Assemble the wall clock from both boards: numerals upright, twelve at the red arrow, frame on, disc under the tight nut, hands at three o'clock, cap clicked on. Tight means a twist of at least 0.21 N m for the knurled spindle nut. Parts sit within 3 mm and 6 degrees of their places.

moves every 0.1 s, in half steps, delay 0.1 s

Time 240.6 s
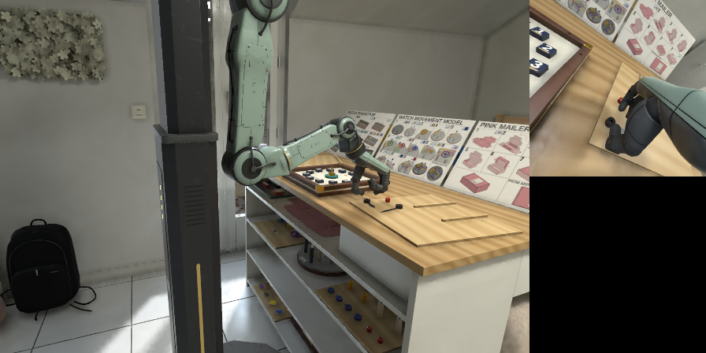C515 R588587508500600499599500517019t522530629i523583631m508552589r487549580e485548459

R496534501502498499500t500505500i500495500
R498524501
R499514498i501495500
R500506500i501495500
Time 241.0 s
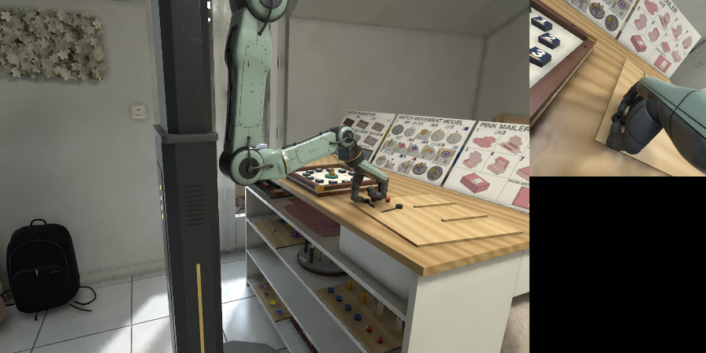C515 R588593509500600500598500518012t522535629i523578631m508552589r487549580e484548458

Rt500501500i501495500
Rt500502500i501495500
Rt500503500i500495500
Rt500500499i500499499
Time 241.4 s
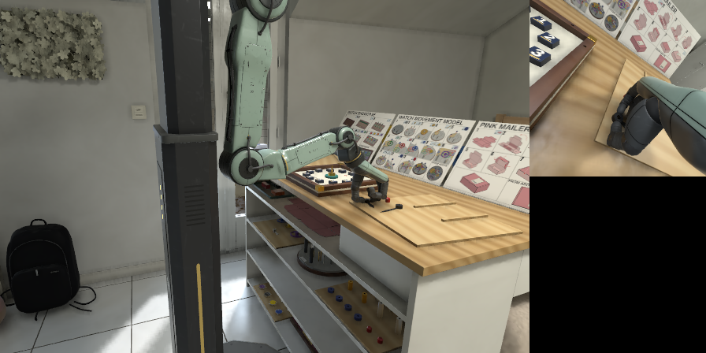C515 R588593509500600500598500518008t522536629i524574631m508552589r487549580e484548458

Rt500504497i500495497m500500498r500500497
Rt501508496i502492496m500500496r500500496
Rt501510496i502491496
Rt501510496i502490496m500500496r500500497
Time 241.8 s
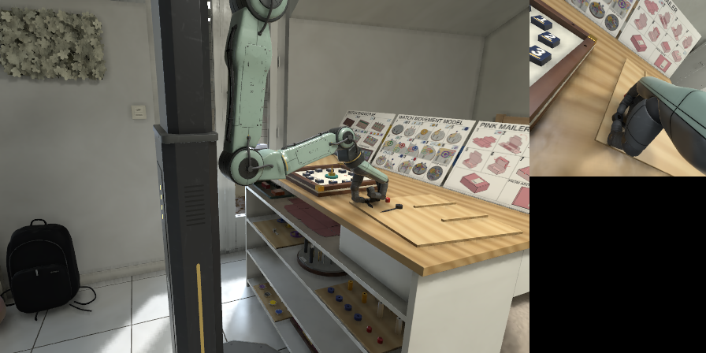C515 R588593509500600500598500518006t523537628i525573630m508552586r487549576e484548458

R500490500m500500496r500500497
R500472500m500500496r500500497
R497460511m500500496r500501497
R493458532m500500496r500501497
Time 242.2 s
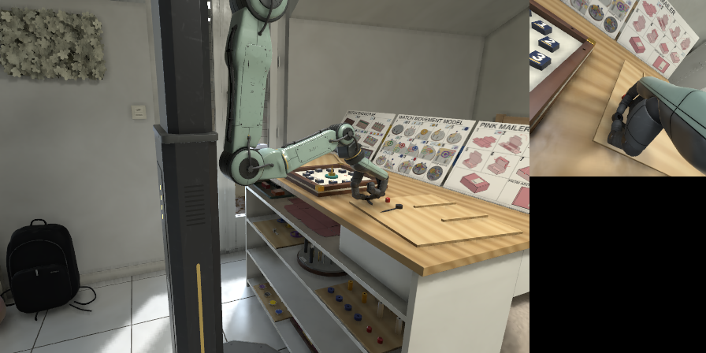C515 R587588509500600500598500518005t523538628i525573630m508552581r487549573e485548458

R487462559
R481466586500498500500m500501497r500501497
R475468600498496501500
R473468607501496502500
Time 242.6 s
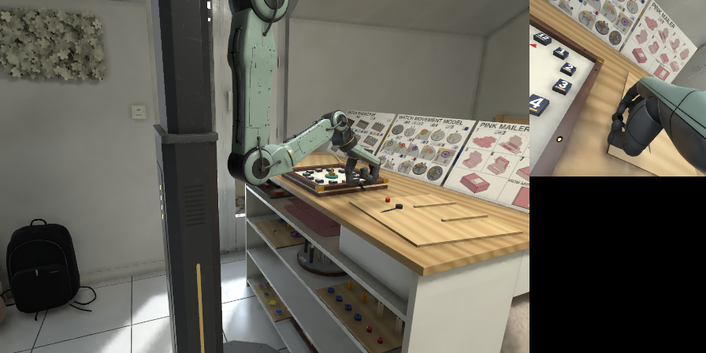C515 R583580526501600499598499519006t523538628i525573630m508553577r487550569e493549462

R474468609501496502500m500501499r500501498
R476470608501496502500
R474476611501496502500
R473486612503496501500
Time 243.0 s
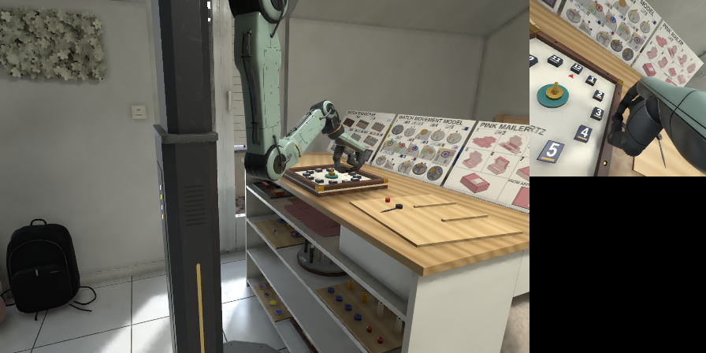C515 R577574550500600499598500521006t523538628i525573630m508554576r487551567e503548474

R474492609503496501500
R475496605500496500500
R480500588500496500500
R484502562
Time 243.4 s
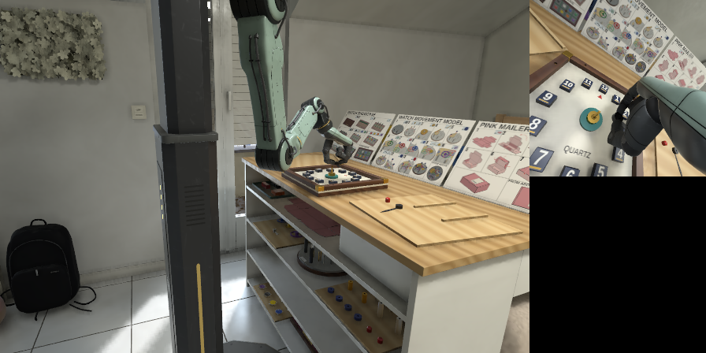C515 R572573573500600499597500524006t523538628i525573630m508554576r487551567e508545489

R492504534
R497506511
hold
R500504500
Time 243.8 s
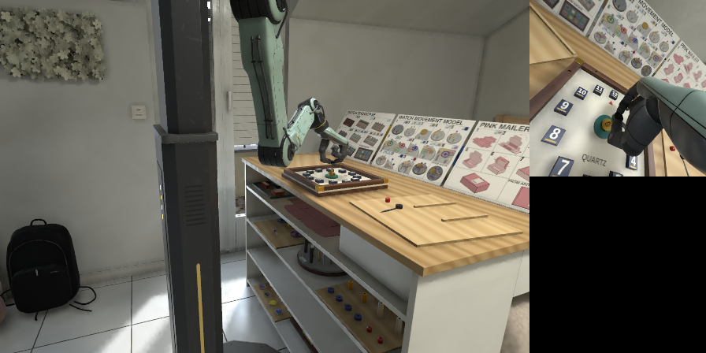C515 R571574577500600499597500524006t523538628i525573630m508554576r487551567e508544492

hold
R500502500
hold
hold
R501500497500468494500
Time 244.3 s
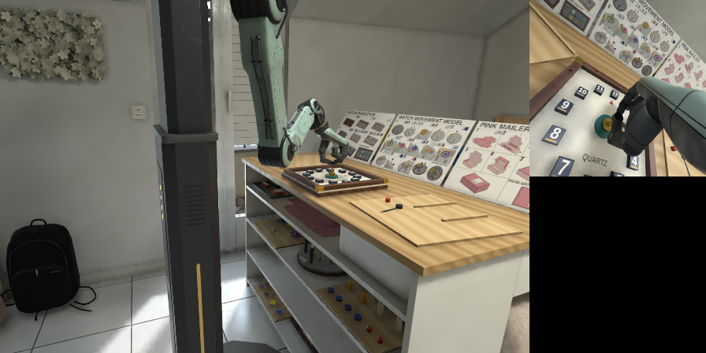C515 R571574577500600500597500524006t523538628i525573630m508554576r487551567e508544492

R501502497501440489500
R501506497501454491500
R501508497
R500516500
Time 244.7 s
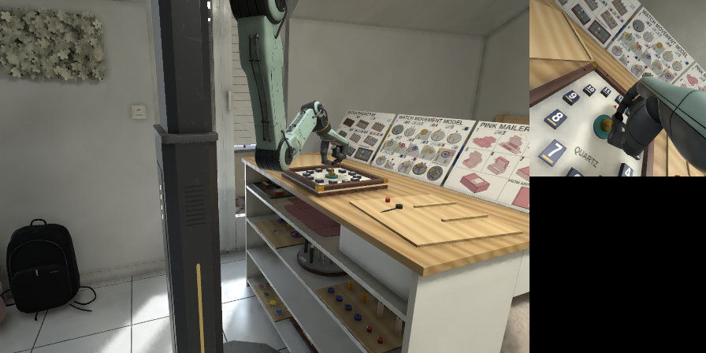C515 R571575577506600501586495551006t523538628i525573630m508554576r487551567e506546485

R500524500500500500500
R500522500
R499518498
R500514500
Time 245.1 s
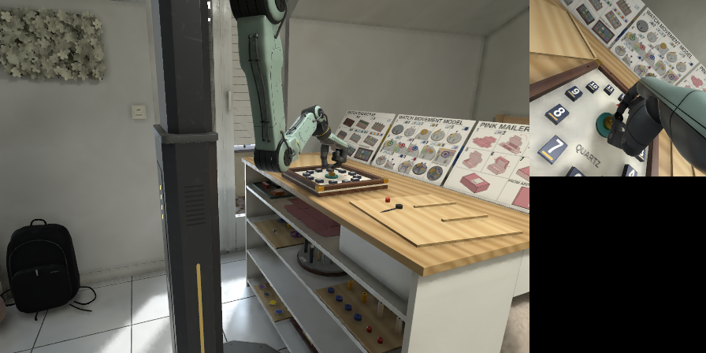C515 R571580577506600501586495552006t523538628i525573630m508554576r487551567e506546484

R500512500
R500512500
R500514500
R500510500
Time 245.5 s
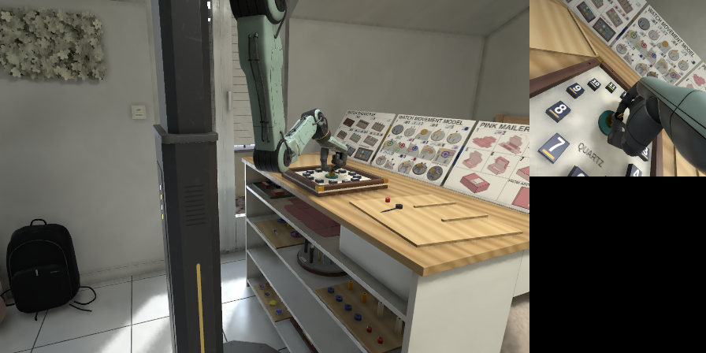C515 R571582577506600501586495552006t523538628i525573630m508554576r487551567e505547483

R500506500t501507498i501491496
R500504500t500503499i500497498
Rt500499500i500501500
hold
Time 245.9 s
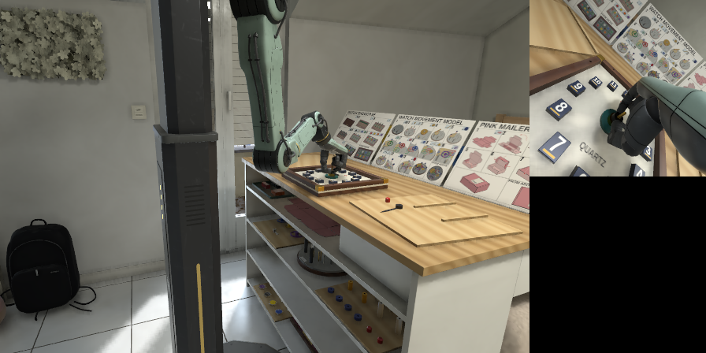C515 R571584577506600501586495552007t523537628i524573630m508554576r487551567e505547483

R500502500t500499500
Rt500499500i500501500
Rt500497500i500502500
Rt500492502i499508500m500499503r500499503
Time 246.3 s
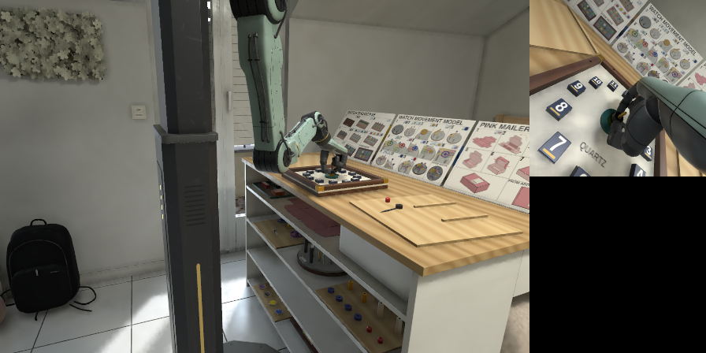C515 R571584577506600501586495552009t523536628i524575630m508554576r487551567e505547483

Rt500493501i499510500m500499507r500499506
Ri499507500m500500507r500499506
Rt499500499i499502500m500500507r500499507
Rm500499506r500499506
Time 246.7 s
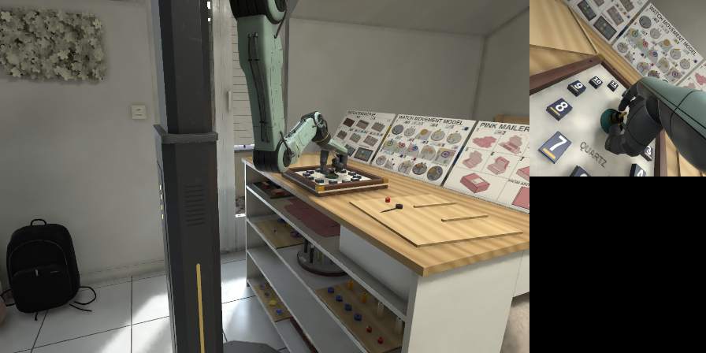C515 R571584577506600501586495552021t523529629i523584630m508554583r487550573e505547483

Rt500501500i500499500m500499505r500499505
hold
Rm500500502
R500496500
